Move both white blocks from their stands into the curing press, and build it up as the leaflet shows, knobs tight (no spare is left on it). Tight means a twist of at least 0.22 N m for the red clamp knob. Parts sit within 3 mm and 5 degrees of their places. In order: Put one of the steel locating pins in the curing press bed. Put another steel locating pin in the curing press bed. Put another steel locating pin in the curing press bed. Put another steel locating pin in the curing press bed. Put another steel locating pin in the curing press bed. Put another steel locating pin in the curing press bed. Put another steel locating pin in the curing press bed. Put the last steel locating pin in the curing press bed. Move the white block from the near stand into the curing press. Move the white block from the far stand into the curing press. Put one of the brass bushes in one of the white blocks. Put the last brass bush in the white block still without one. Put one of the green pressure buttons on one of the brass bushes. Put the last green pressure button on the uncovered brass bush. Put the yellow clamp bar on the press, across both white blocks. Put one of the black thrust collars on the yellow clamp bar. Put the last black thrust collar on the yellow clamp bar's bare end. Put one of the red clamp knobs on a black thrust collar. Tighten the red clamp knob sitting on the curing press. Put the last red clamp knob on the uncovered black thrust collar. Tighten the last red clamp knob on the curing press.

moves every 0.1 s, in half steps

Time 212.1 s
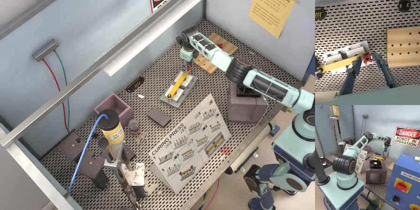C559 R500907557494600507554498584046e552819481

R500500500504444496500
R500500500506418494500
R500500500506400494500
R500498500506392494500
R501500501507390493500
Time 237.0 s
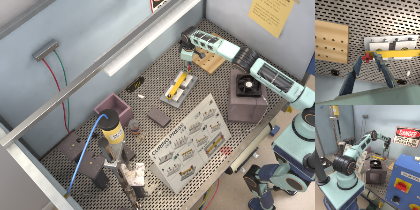C559 R500908558494600507476505403046e560813490

R500500500507392493500e507494507
R500500500507392493500
R499502499507390493500
R501500501507390493500
R500498500507390493500
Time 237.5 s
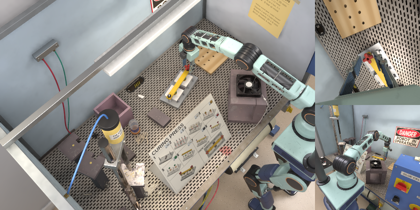C559 R500908558494600507572509431046e562811493

R500500500507392493500
R500500500507392493500e508498509
R500500500506402494500
R500500500504420496500
R501500501503446497500
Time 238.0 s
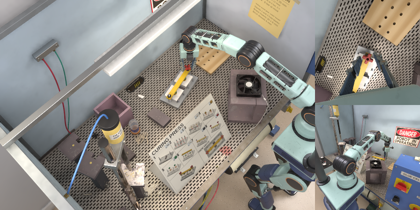C559 R500908558494600507599505513046e565811496

R500500500501476499500
hold
hold
R500500500500500500460
R500500500500500500460
R500500500500500500460
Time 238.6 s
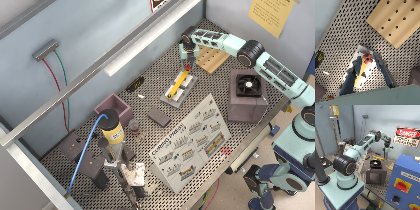C559 R500908558494600507598505518039e566811496

R500500500500500500461
hold
hold
R497500500499514501500
R497500500497538503500
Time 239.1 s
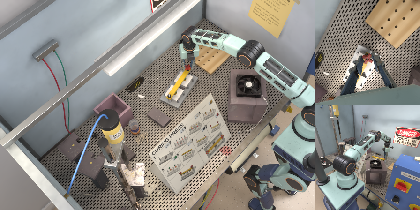C559 R500908558494600507599505514033e565811496

R497500500496562504500
R497500500494582508500
R497500500493596510500
R497500500491598511500
R497500500494598511500e490496487
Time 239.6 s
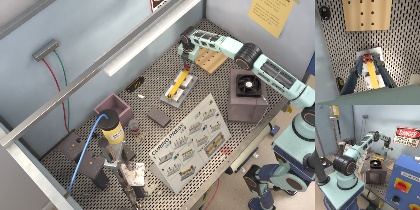C559 R501908558496600507581507441033e563812494

R497500500494598511500
R497500500494598511500
R496500501496598510500
R496500501494598508500
R496500501496598510500
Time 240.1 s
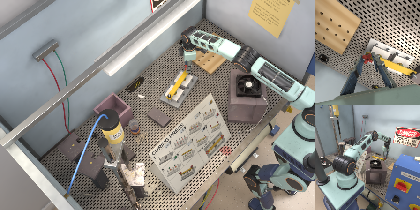C559 R501908557495600507510507401033e560813491

R496500501496598510500
R496500501494598508500
R496500501493596507500e489512489
R497500503491598508500
R497500503493598510500
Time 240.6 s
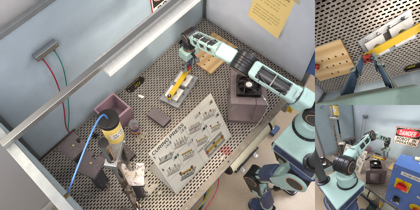C559 R500908557495600507426502432032e557814487

R497500503493598510500
R497500503493588510500
R497500503496570510500
R497500503496558510500
R499500504496556510500
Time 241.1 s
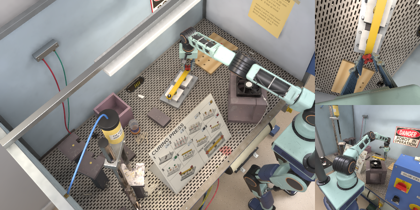C559 R500908557496600507401496510032e556816486

R499500504496556510500
R499500504497556508500
R500500503499544507500
R500500503500522506500
hold
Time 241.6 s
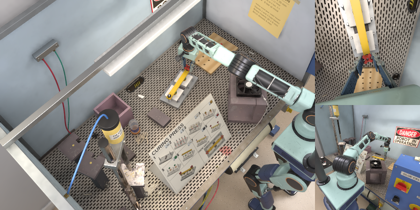C559 R500908557496600507412493548033e555817485

hold
hold
R500500503501504504519
hold
hold
R497500500500500503500
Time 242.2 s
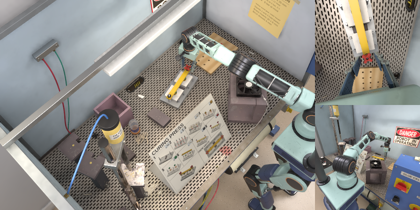C559 R500908558494600507413492549052e555816485

R499500499
hold
hold
hold
hold
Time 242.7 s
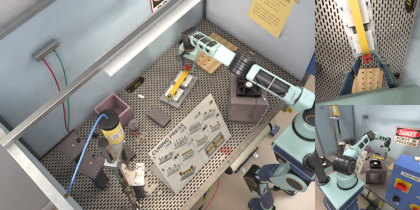C559 R500908558494600507413491549052e555815485

R500484500
R501466501
R506456506500496500500
R515456516500490497500
R535466533501480496500e513488513
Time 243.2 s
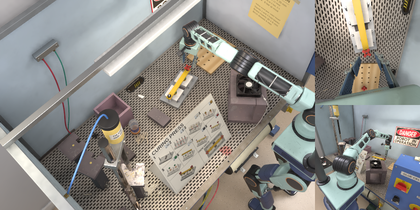C559 R502899560494600507411492544052e557811485

R552478550504472496500
R559492557504466496500
R561500558504464496503
R558506555506464494503
R556508554507464496495
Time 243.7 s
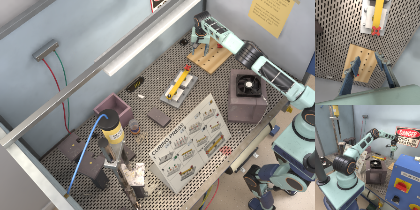C559 R517898574496599509401494516055e563809492

R555512553506464497500
R555514553507464496491
R552514553509464497500
R551514551507464499500
R556516554507464499500
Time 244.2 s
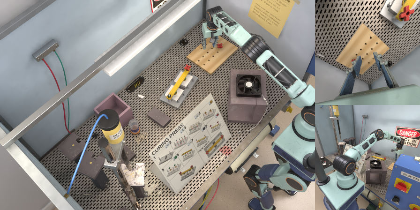C559 R534902589494599514403497477046e570809501

R555518555507464499500
R558520558507464499500
R561524558507464499500e537520537
R552532550506472500500e531524531
R539534540506480500500
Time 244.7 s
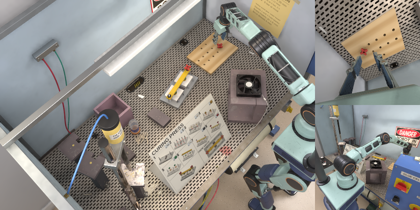C559 R549909604490598517414500449046e580813511

R521536521504488501500
R506532506
R500520500
hold
hold
hold
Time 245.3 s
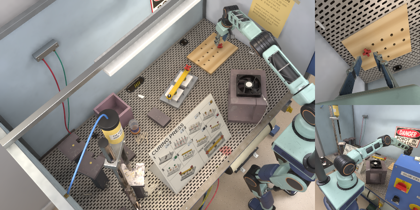C559 R550914606489598518416501446046e582817513

hold
R500504500500494500500
R500508500500488500500
R501512501500482500500
R501514501500480500500
